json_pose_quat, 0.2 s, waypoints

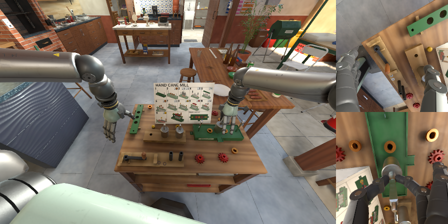R 638 -216 140, -2 0 -100, -98 -19 2, 8, tips 0 -13 144, 23 85 143, 0 13 146, -23 89 140. L 413 315 222, 0 -1 -100, 94 -35 1, 126, tips 0 76 145, 23 -74 147, 0 -74 147, -23 -74 147. Base. Camera 134 18 679, 68 15 -72, 22 -98 0
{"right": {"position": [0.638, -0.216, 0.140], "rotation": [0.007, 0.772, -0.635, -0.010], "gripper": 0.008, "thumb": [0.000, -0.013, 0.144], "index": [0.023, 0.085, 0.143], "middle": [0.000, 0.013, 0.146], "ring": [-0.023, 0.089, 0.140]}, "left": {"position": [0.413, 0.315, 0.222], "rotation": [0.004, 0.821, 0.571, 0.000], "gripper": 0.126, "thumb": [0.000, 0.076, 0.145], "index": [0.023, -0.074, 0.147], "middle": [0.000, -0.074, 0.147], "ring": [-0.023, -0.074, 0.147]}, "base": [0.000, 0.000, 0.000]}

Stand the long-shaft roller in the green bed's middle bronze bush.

{"right": {"position": [0.637, -0.217, 0.136], "gripper": 0.009, "thumb": [0.000, -0.014, 0.144], "middle": [0.000, 0.013, 0.147], "ring": [-0.023, 0.090, 0.139]}, "left": {"position": [0.413, 0.316, 0.222], "rotation": [0.003, 0.822, 0.569, 0.001]}}
